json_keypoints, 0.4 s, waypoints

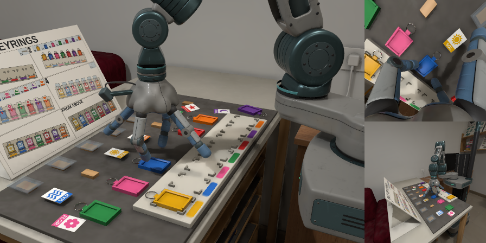R 490 113 899, 0 0 -100, 1 -100 0, 50, tips 0 -34 157, 124 0 138, 0 35 157, -124 0 138. Camera 106 743 1276, 41 -82 -39, -89 -45 0
{"arm": {"points": [489.9, 113.0, 1018.6, 489.3, 148.0, 898.6, 489.7, 77.7, 898.7], "thumb": [0.0, -34.4, 157.4], "index": [123.7, 0.0, 138.4], "middle": [0.0, 34.9, 157.2], "ring": [-123.8, 0.0, 138.4]}}

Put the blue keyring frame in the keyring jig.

{"arm": {"points": [489.8, 112.1, 990.4, 490.3, 147.5, 870.4, 490.0, 76.9, 870.3], "thumb": [0.0, -34.9, 157.5], "index": [123.1, 0.0, 138.7], "middle": [0.0, 34.9, 157.4], "ring": [-123.2, 0.0, 138.7]}}
